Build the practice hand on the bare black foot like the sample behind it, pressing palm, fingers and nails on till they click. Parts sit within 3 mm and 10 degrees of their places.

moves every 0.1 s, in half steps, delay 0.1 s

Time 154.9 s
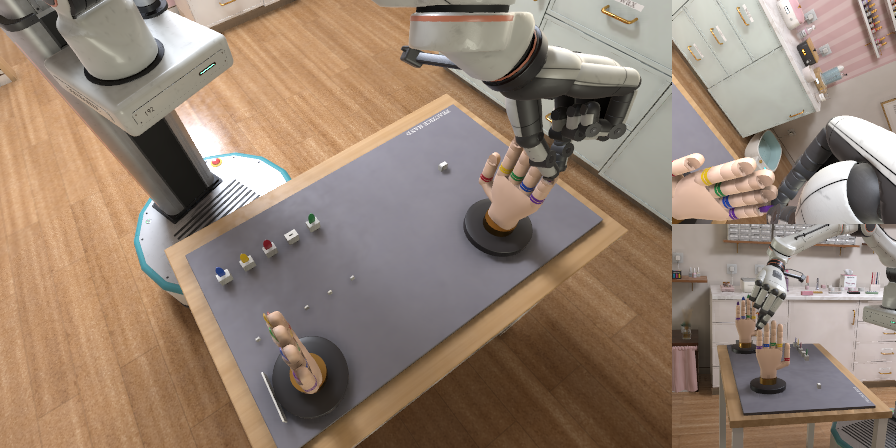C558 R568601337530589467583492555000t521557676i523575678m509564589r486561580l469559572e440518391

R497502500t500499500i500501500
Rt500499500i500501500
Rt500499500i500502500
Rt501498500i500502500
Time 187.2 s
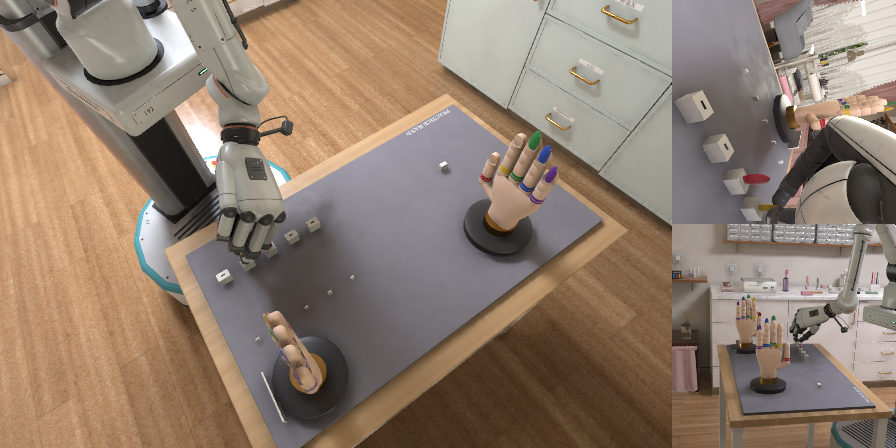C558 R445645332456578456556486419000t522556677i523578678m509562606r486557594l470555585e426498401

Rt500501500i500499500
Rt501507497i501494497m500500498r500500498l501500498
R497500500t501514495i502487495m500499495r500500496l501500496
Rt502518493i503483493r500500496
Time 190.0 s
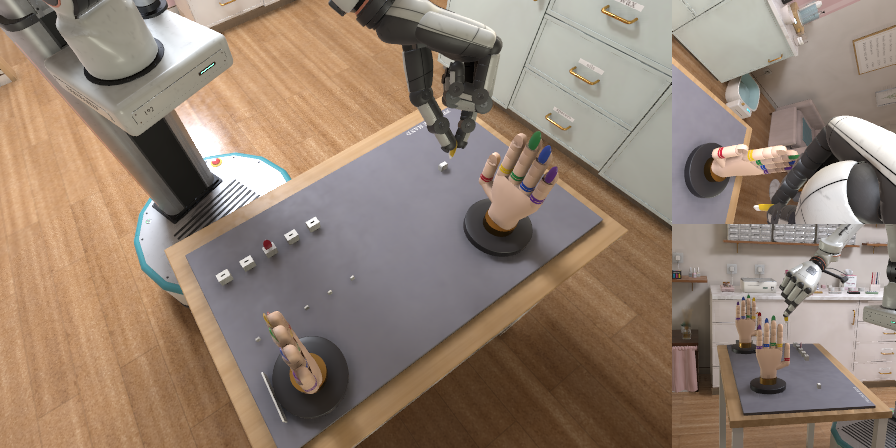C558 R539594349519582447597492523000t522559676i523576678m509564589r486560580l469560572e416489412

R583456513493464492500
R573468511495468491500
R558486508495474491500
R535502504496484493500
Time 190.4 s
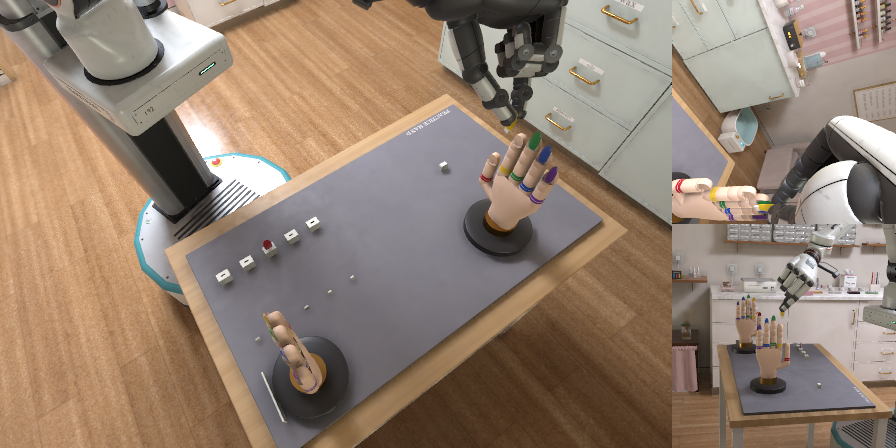C558 R554587351533579448590490543000t522559676i523576678m509564589r486560580l469560572e421492410

R514510501499492496500
R502508499
R499502498
hold
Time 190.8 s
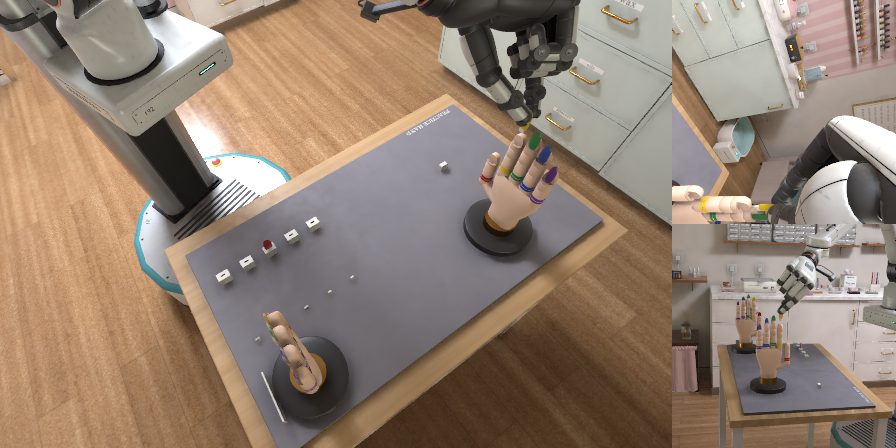C558 R558589352538577449587489548000t522559676i523576678m509564589r486560580l469560572e425495408

hold
R497504497498500501500
R497508497500498503500
R496512498
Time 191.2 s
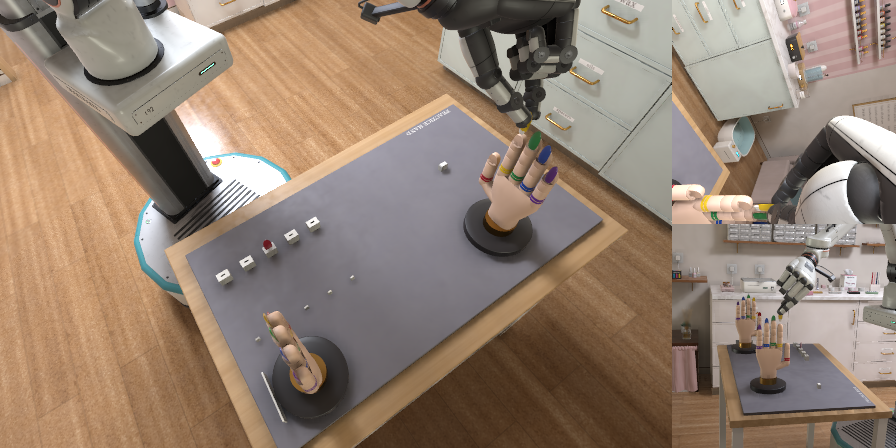C558 R558590352537578449587490549000t522559676i523576678m509564589r486560580l469560572e425495408

R496514498
R498516501
R503514503
R501512502
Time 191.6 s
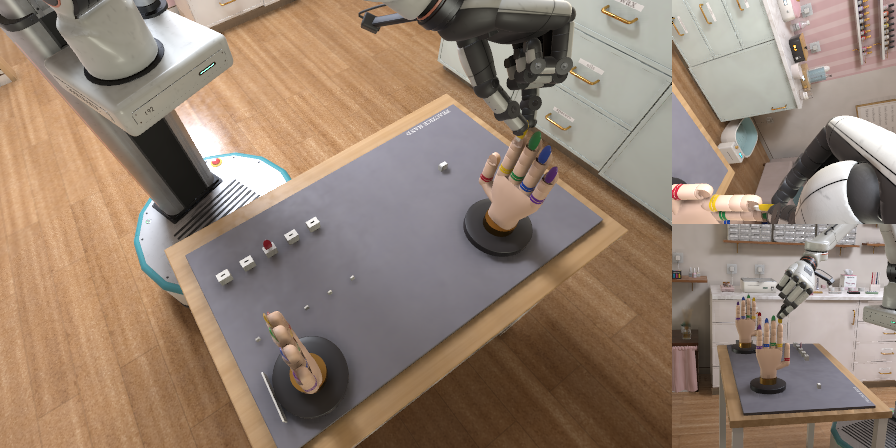C558 R559594352537578450587490549000t522559676i523576678m509564589r486560580l469560572e427496407

R498508501
R497506500
R497506500
R497504500
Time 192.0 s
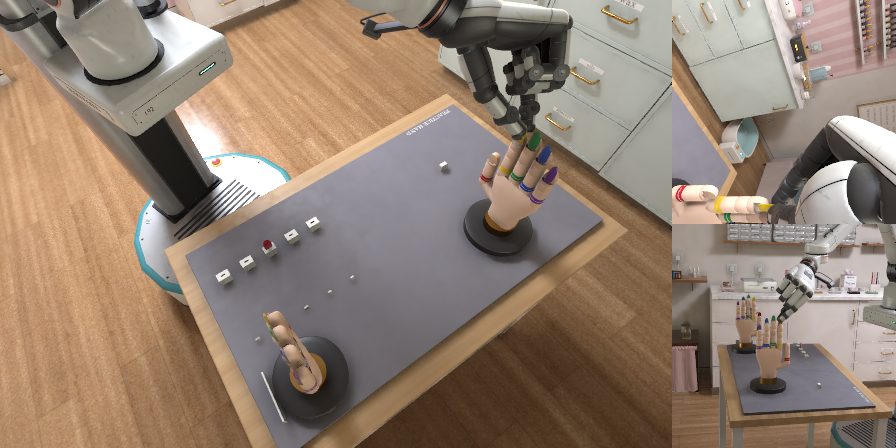C558 R559596352537578450587490549000t522559676i523576677m509564589r486560580l469560572e427497406

hold
hold
R497500500t502512496i502487496
Rt501504499i501496499
R497502500t500499500i500501500
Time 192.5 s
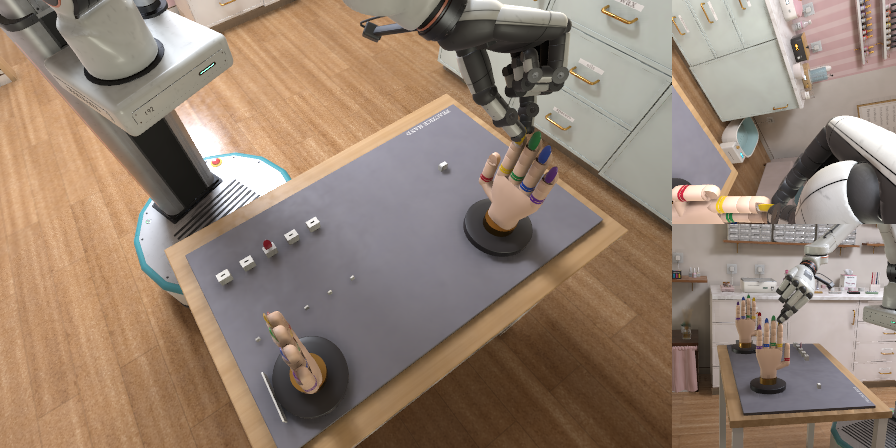C558 R559596352537578450587490549000t522559676i523576678m509564589r486560580l469560572e428497406

Rt500499500
R497500500498500501500t500499500i500502500
Rt500498500i499502500
R498494501t500493500i499506500m500499503r500499502l500499502
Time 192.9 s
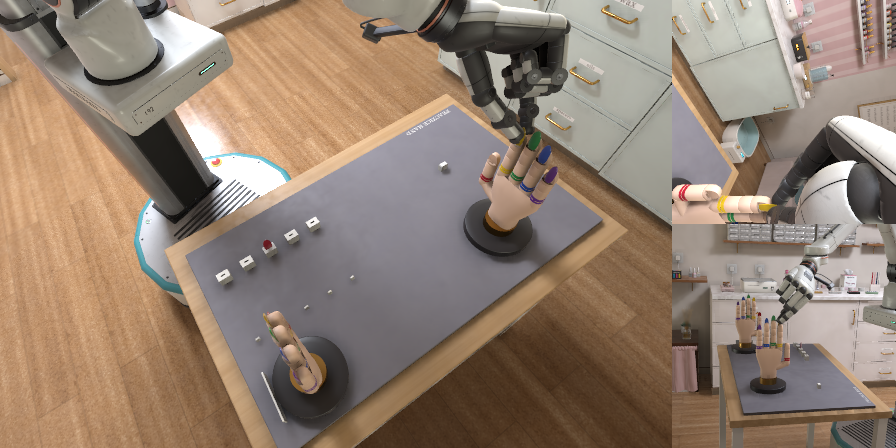C558 R559597352537578449587491549000t521556676i523578678m509564589r486560580l469560572e428497406

R497488500t500492500i499508500m500500503r500498506l500500504
R496480498i499506500m500498509r500499505l500499505
R495478494m500499505r500498509l501497508
R488478492m499499510r500499507
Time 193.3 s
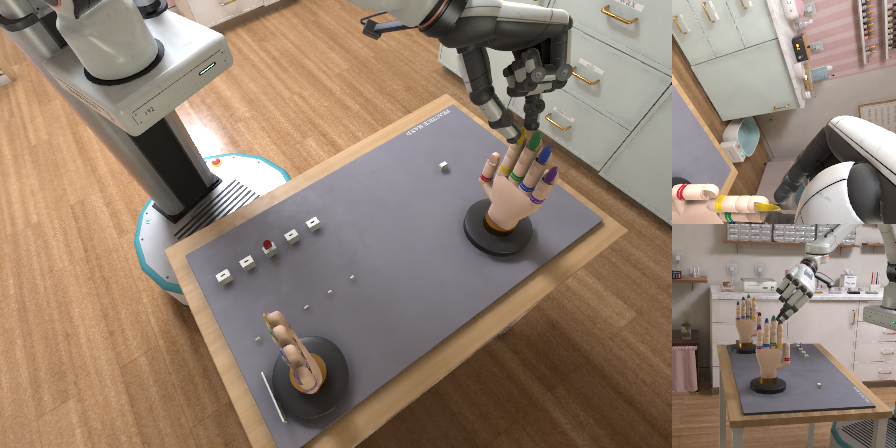C558 R559595352537578449587491549004t521549676i522585678m509563594r486558585l468559576e427497407

R481482490m499500508r500499507l501499503
R481492490l501500502
R485508492m500500503l501500502
R489522496
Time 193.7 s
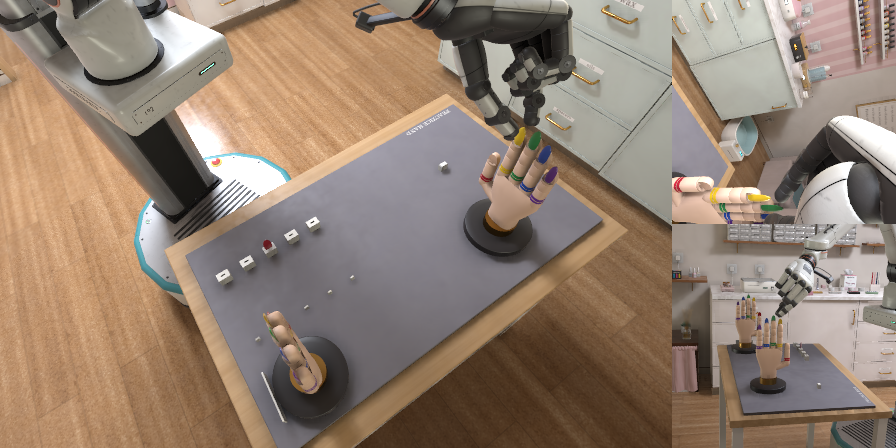C558 R556592349537578449587491549004t521548676i522586678m509562604r486557593l470556583e425495406

R493530498l500499502
R492540499500500500500
R492550499
R492552499i500499501
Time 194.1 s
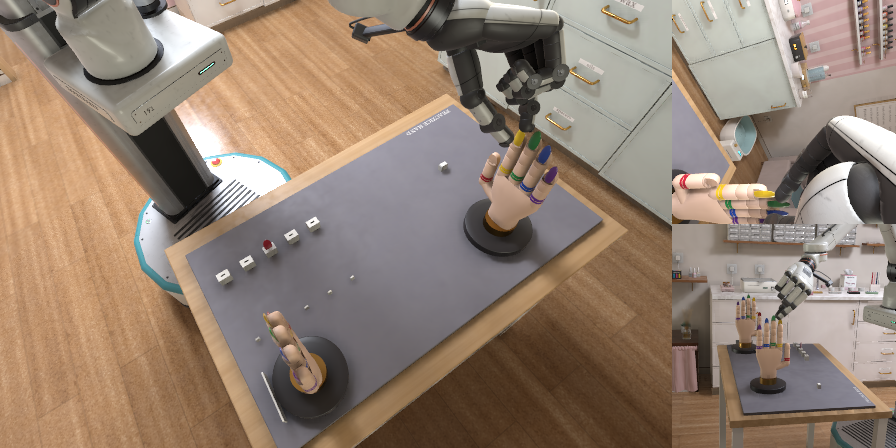C558 R555594349539577449586489549004t521548676i522586678m509562605r486557594l470555585e425496406

R493544498
R494516500
R498488501
R500484500
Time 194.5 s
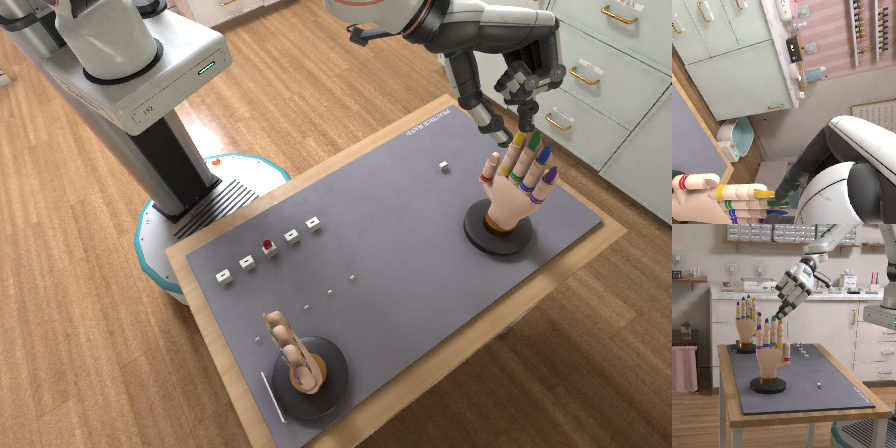C558 R555594349539577449586489549005t521548676i522586679m509562605r486557594l470555585e424495406

Ri500498500
Ri500500499
R498494501
Ri500501500
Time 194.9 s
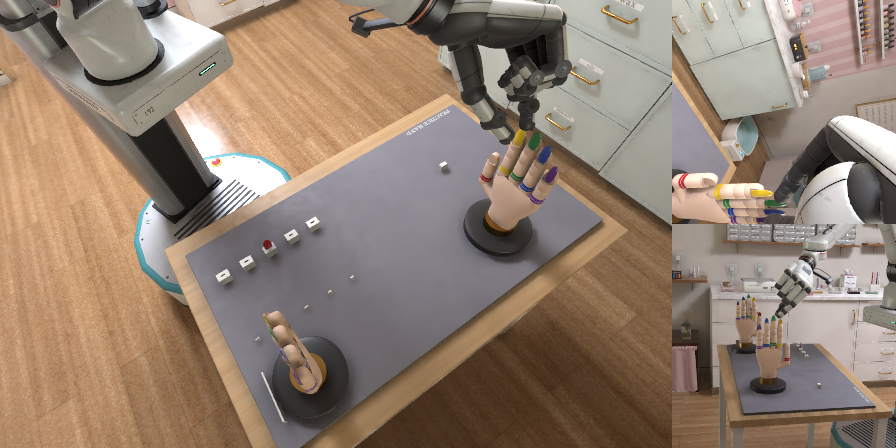C558 R555592349537578449587491549004t521548676i522584678m509562605r486557594l470555585e424495406

hold
R494498500
R490498498500506500500
R482496495503512500500
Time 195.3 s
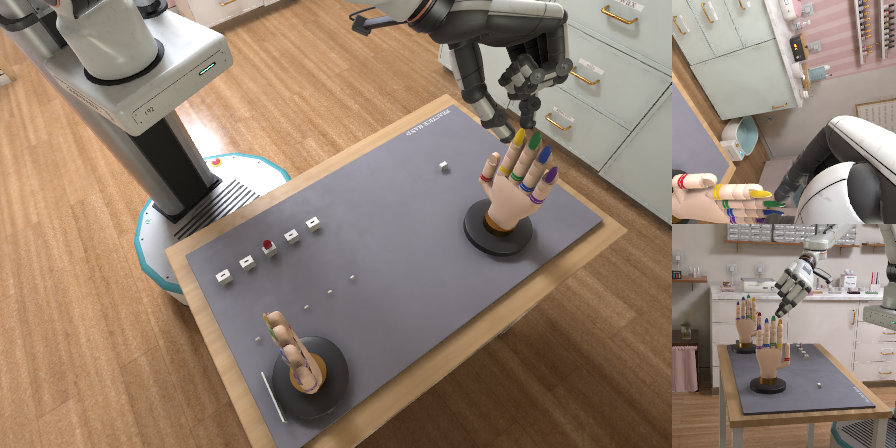C558 R555592349537578449587491549004t521548676i522585678m509562605r486557594l470555585e424495406

R469498492504522502500
R457504487503530503500
R448512487501534504500
R441520488502534506500
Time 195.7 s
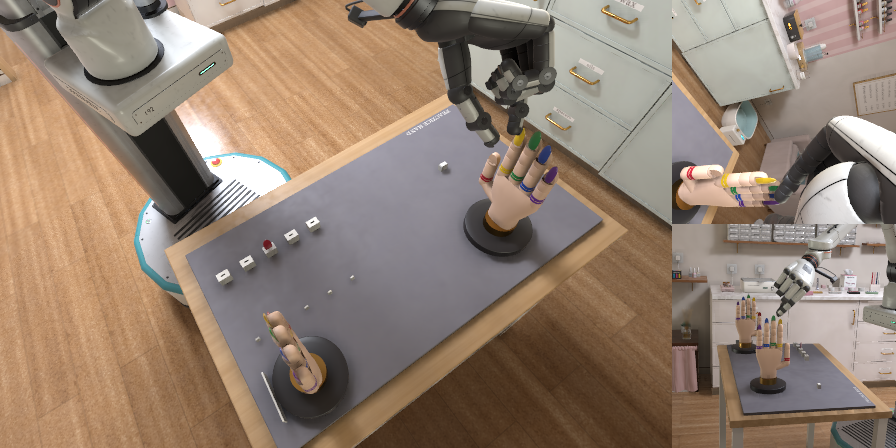C558 R547593346526580445594491532004t521548676i522585678m509562605r486557594l470555585e420491410

R436530487502534506500
R429538485502536506500
R424544486500536506500
R423546488498536504500
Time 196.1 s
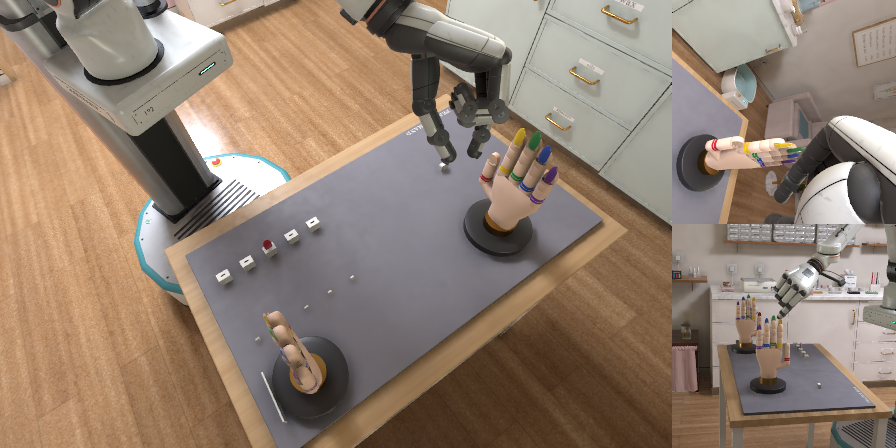C558 R532600343508582443600494506004t521548676i522585678m509562605r486557594l470555585e417489412

R421546489498536504500
R419542489498536504500
R417540490498536504500
R416540491497536503500
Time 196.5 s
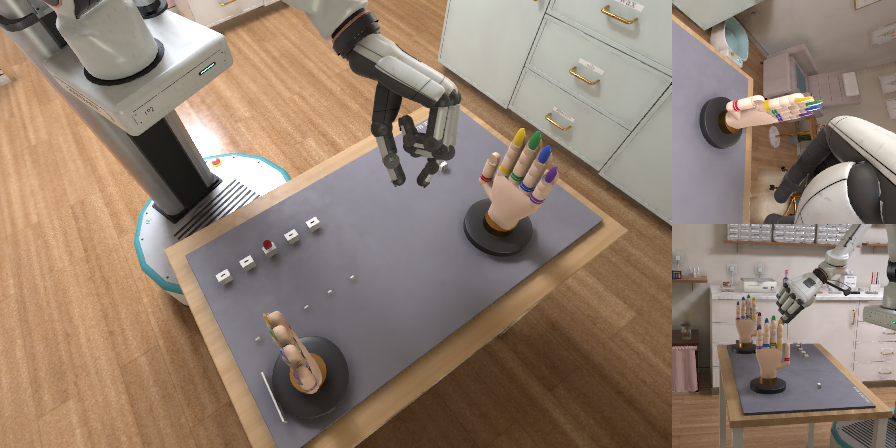C558 R517608340493582443598496482004t521548676i522585678m509562605r486557594l470555585e416488413

R411540493495536504500
R411540493494536502500
R408542495494536502500
R407544497493536504500
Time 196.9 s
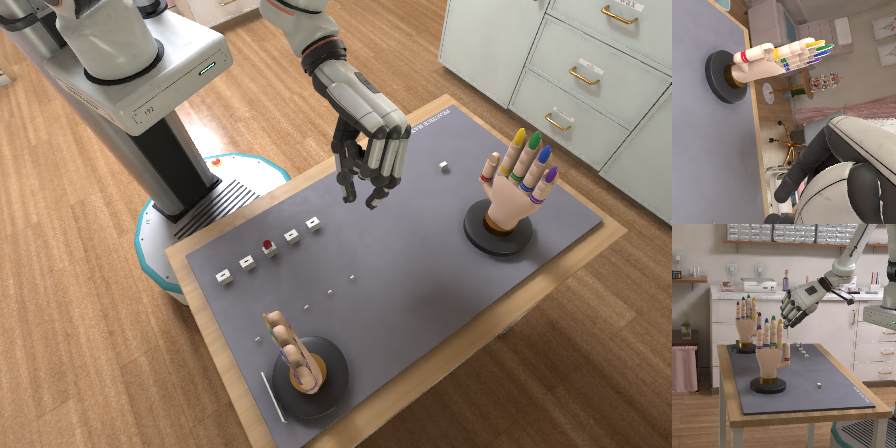C558 R495618338476580446589495454004t521548676i522585678m509562605r486557594l470555585e417488414

R408544498491534502500
R405544498491534502500
R404542499491534502500
R405540501490534501500
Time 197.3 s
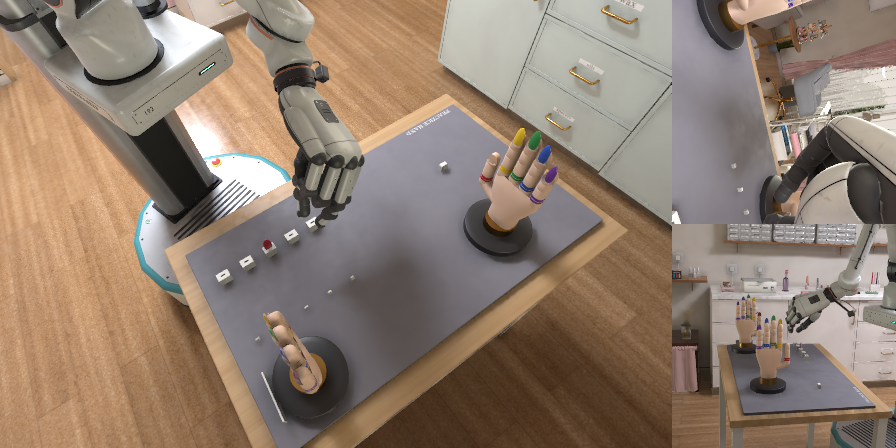C558 R477627338464578449576493435004t521548676i522585678m509562605r486557594l470555585e420490413

R413540501491530502500
R426540501491524502500
R452534500494516502500
R477526501497508503500
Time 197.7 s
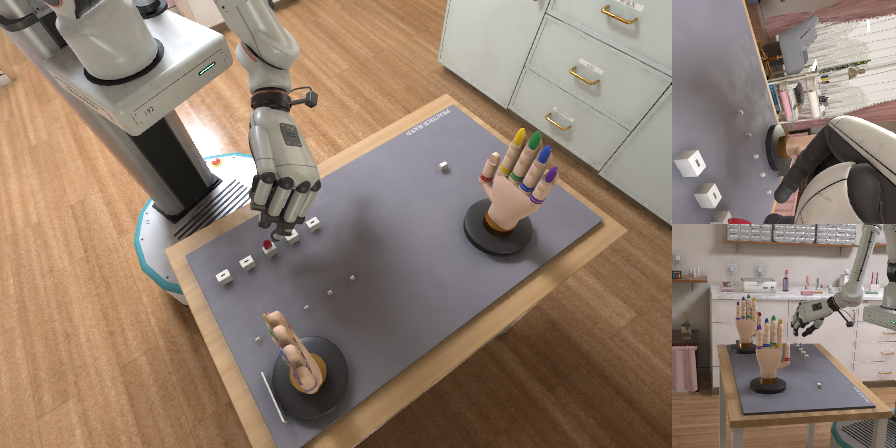C558 R457636338453575454559488420004t521548676i522585678m509562605r486557594l470555585e427495410

R491514502
hold
hold
R500516500500502500500t500502500i500497500
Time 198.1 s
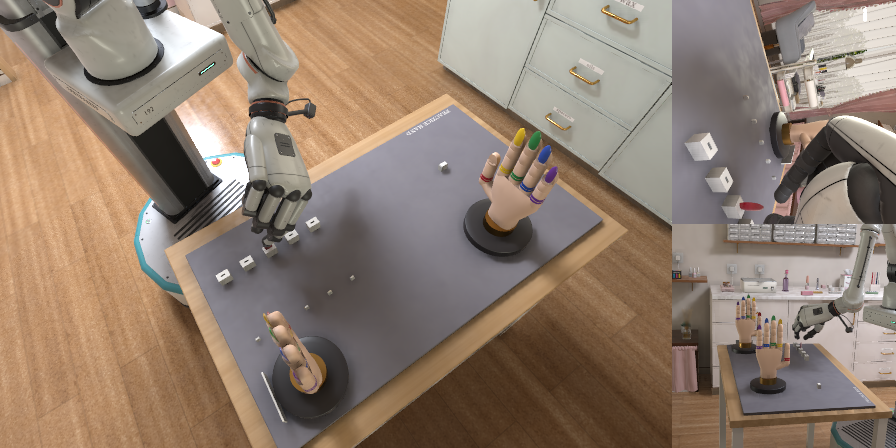C558 R455639338451574454557488419004t521548676i522585678m509562605r486557594l470555585e428497409

R500532500t500504500i501494500
R497532500t500504500
R497520500t500504500i501494500
Rt500504500i500494500
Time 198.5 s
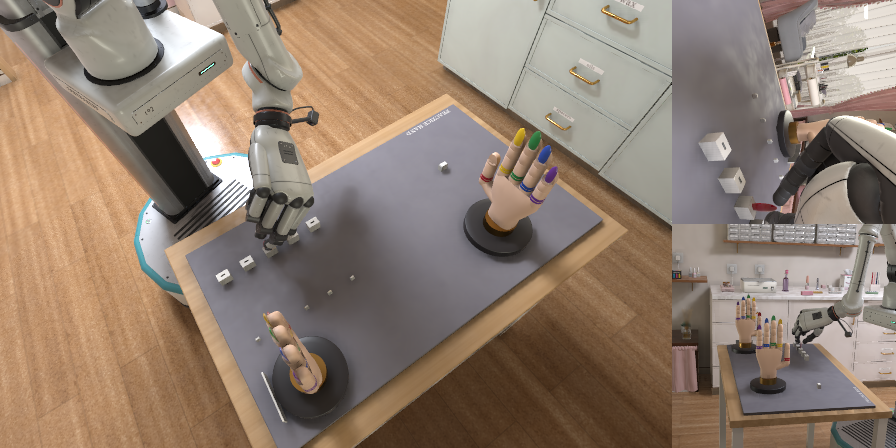C558 R455645338450574455557488418000t521552676i523580678m509562605r486557594l470555585e433501407

R498500501t500504500i500494500
Rt500504500
Rt499500500
Rt500506498i501491497m500500499r500500499l501501499
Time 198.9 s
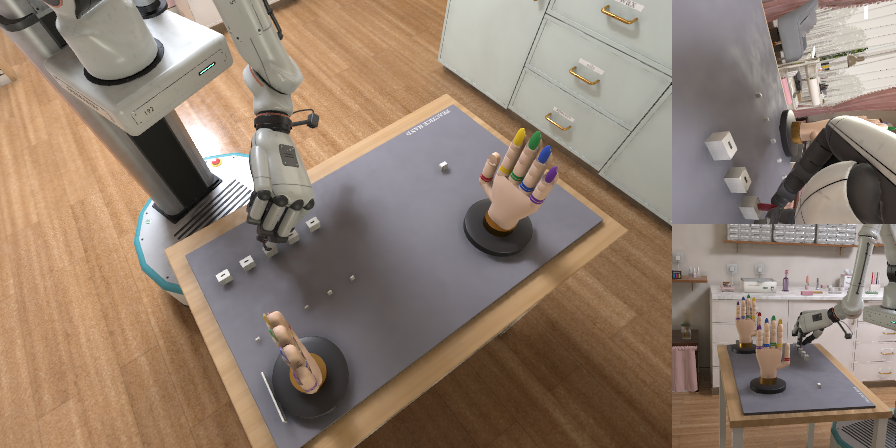C558 R455645338451574455557488419000t521555677i523575679m509562605r486557594l470555585e433502407

Rt501514495i502485494m500499495r500500496l501501496
Rt502520493i503481493
Ri503484494m500500495r500500496l501501496
R497498500i503485494m500500495r500500496l501501496
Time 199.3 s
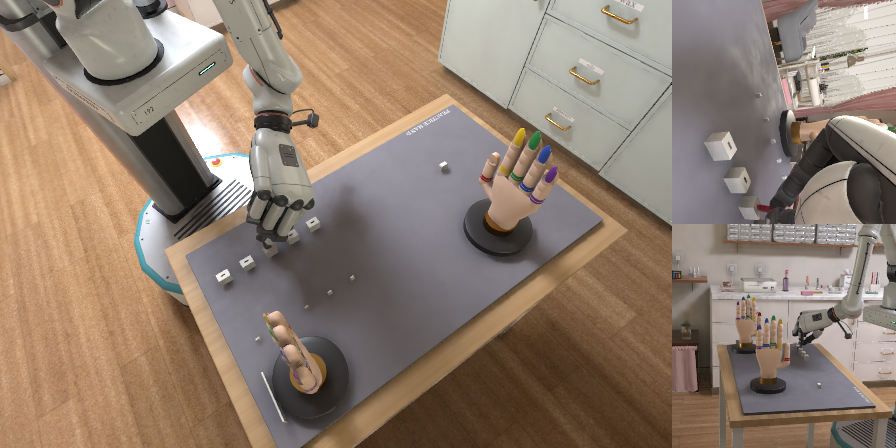C558 R455645338451574454557488419000t521554677i524571678m509561601r486557590l470556582e433502407

R497486500t502520493r500500496
R501472502m500500496r500501496l500501497
R511456504503496500500m500500496r500501496l500501497
R527448506506490500500
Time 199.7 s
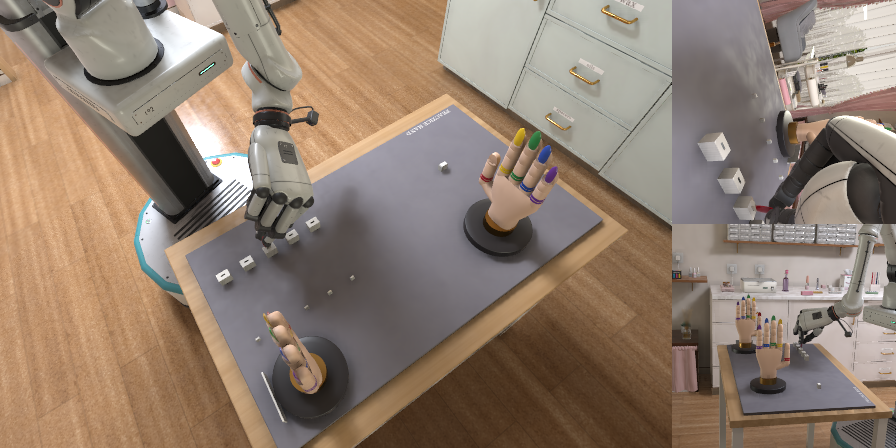C558 R456643338451574454557488419000t522553677i525570677m509561596r486557586l470557577e431500408

R549450510510480502500t502520493i501487495m500500496r499501496l500501497
R570458516514472504500
R580464518514468504500m500501497r499501497l500501497
R581468517513466502500
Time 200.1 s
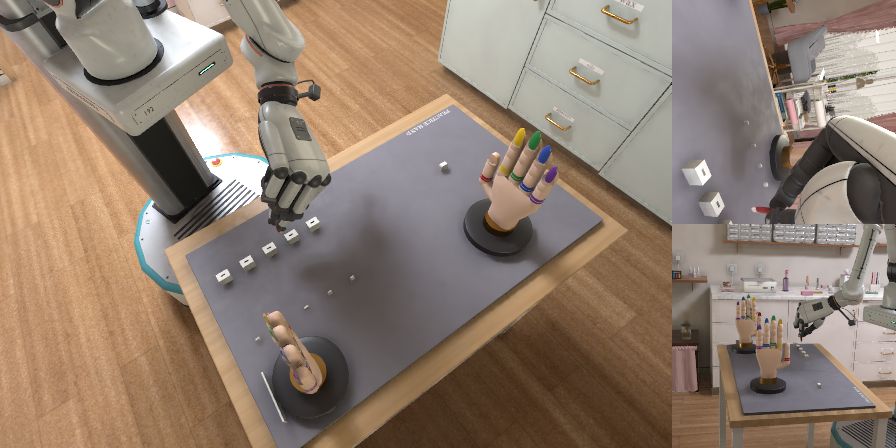C558 R469631341457577452571495429000t521553677i524570677m509562591r486558581l469559574e422491413

R583468516511466501500t503521493m500502498r500502499
R583468516510466502500
R582468518510464502500
R580470518508462501500
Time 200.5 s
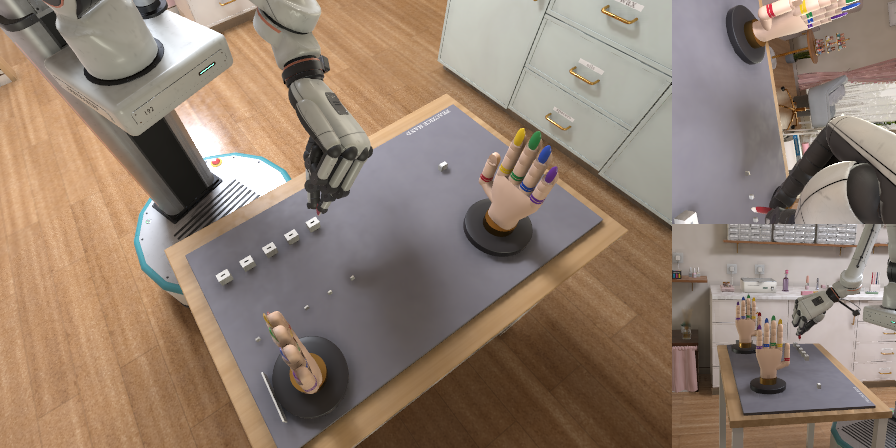C558 R488625345467579448586503450000t521553677i524570677m509564589r486560580l469559572e419489415

R578468517506462500500
R578468517506464500500
R578468517504464499500
R577470515502462499500
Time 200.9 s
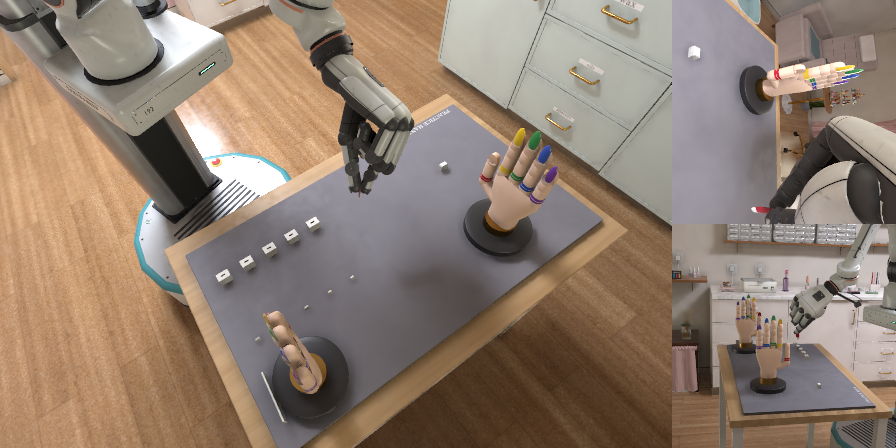C558 R506618348481580444597506476000t521553677i524570677m509564589r486560580l469559572e418489416

R575470516502462499500
R574470515502462499500
R574470515500462497500t504521492i502488495r499501499
R576472514499462496500
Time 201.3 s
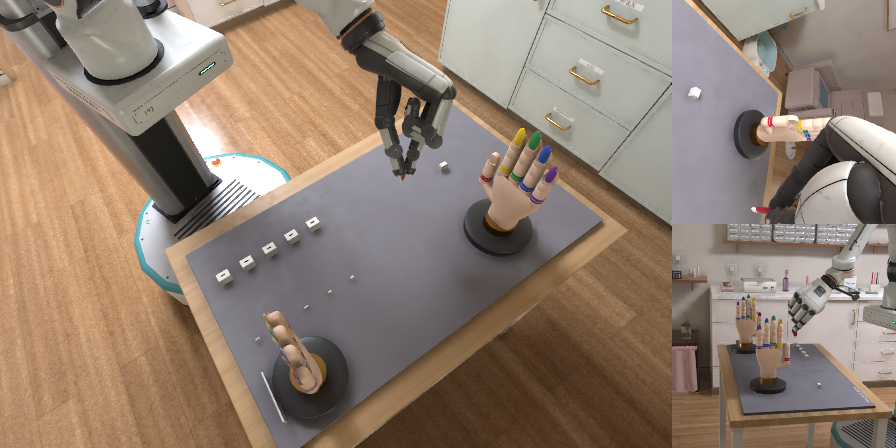C558 R524612352497580440600507504000t521553677i524570677m509564589r486560580l469559572e420490415

R573470513496462495500
R571470512495464494500
R573470513495464494500
R573470513495464494500
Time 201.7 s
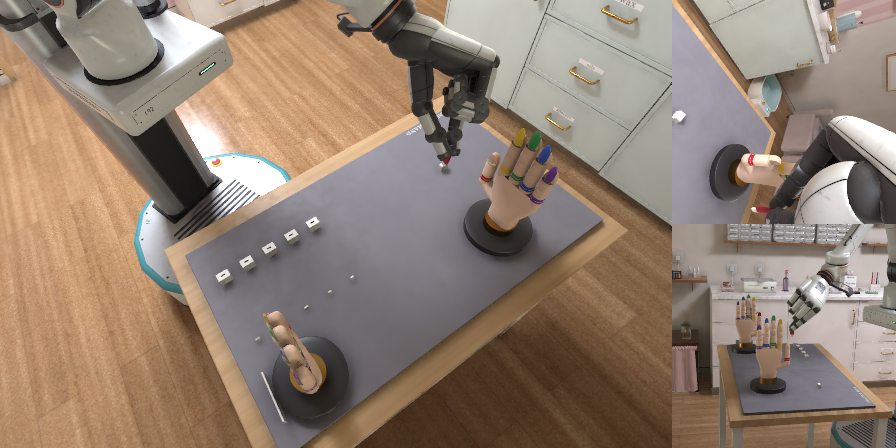C558 R541607355516577439595505531000t521553677i524570677m509564589r485561579l469559572e424493413

R563480511493468492500
R552490508495474491500
R532504504498482494500
R514510498499492496500
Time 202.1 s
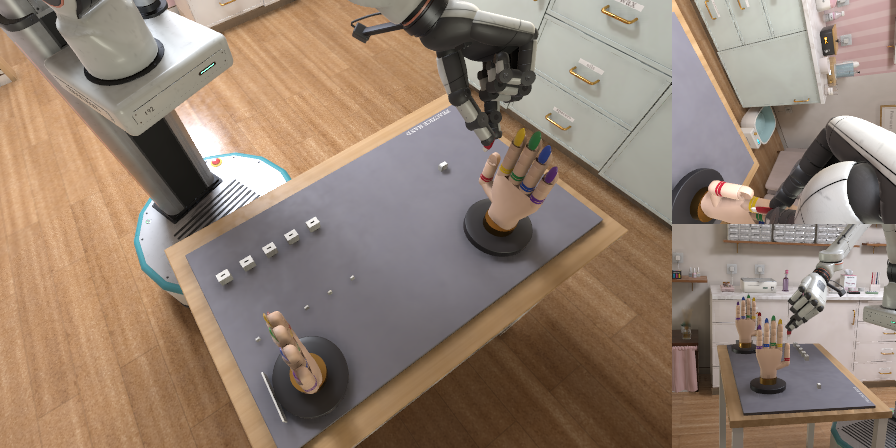C558 R554604358531574440587504549000t521553677i524570677m509564589r485561579l469559572e428496411

R503510497
hold
hold
R494502500505500493500t505522492i502489496
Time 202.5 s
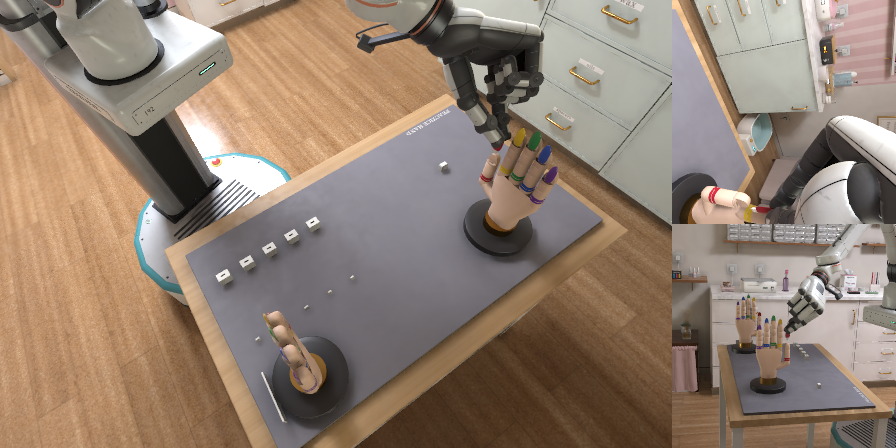C558 R556605358534573440585503552000t521553677i524570677m509564589r485561579l469559572e429497410

R493506498508500488500
R492504494508500488500
R493502495506500492500
R497502497503500495500
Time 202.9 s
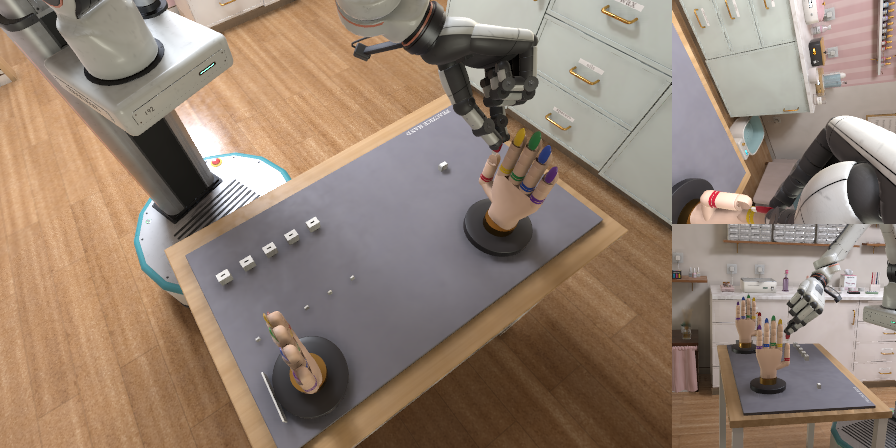C558 R556606358539573444585495552000t522553677i524570677m509564589r485561579l469559572e429497409

R497510500
R498516501
R500516503
R501512502
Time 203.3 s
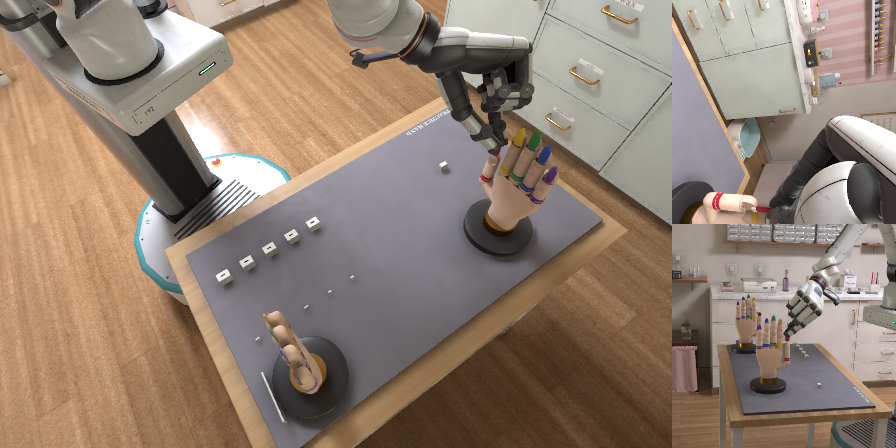C558 R556609358540573445585493552000t522554677i524570677m509564589r485561579l469559572e430499408

R500510503
R498508501
R497508500
R497506500
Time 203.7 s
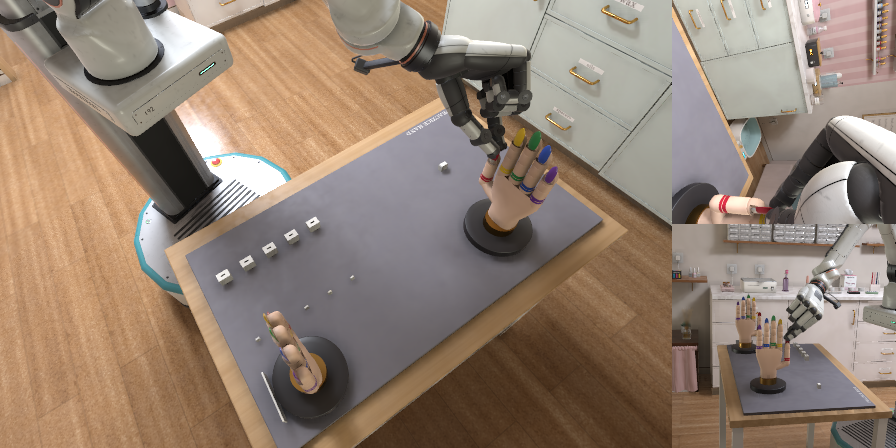C558 R557612358540573445585493552000t522554677i524570677m509564589r485561579l469559572e431500407

R497502500
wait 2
R497498500t503513496i501494498
R497500500t500501500i500499500l500500501
Rt500499500i500501500l500500501
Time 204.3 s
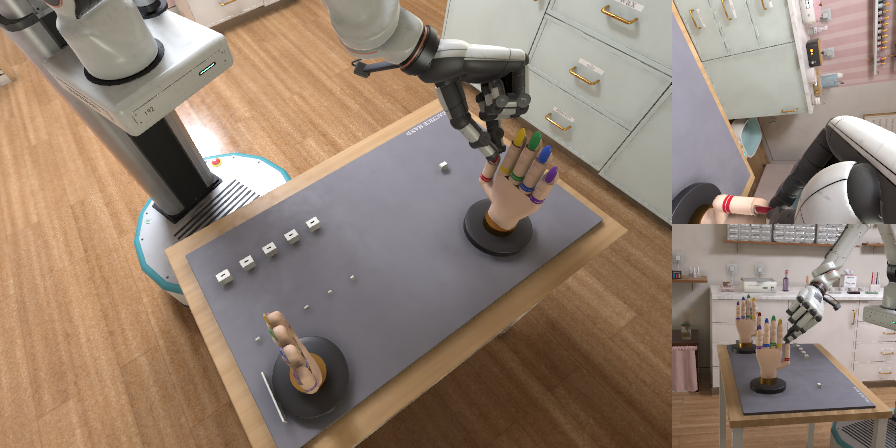C558 R556613358540573445585493552000t522553677i524571678m509564589r485561579l469559572e432500407

R497500500t500499500i500502501l501500500
Rt501498500l501500500
Rt501498499i499504501
R497494500t500493499i497517502m500499505r500499502l500499502
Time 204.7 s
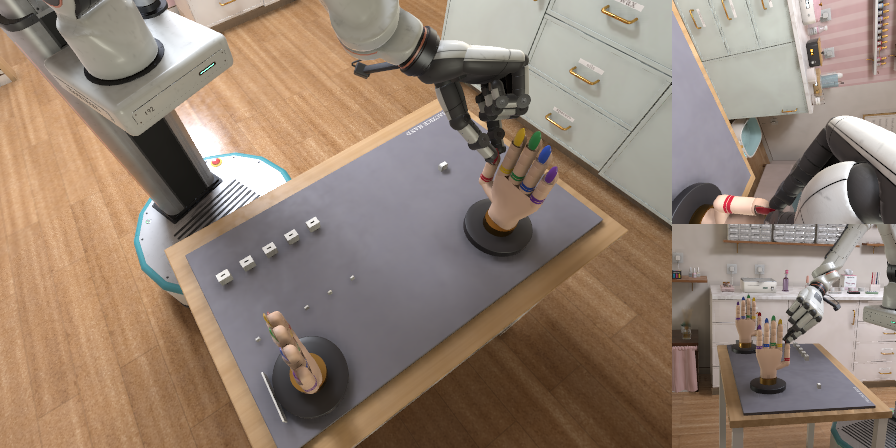C558 R556613358540573445585493552000t521550677i524571678m509564589r485561579l469559572e432500407

R497490500t500491499i497520500m500498510r501497509l500499505
R493482495t500494500i498517500m500498512r500499507l501498505
R488478492t500500501i500503499r500499504l502498508
R482478489t500504501i500497500m500500506r500500503l501498506
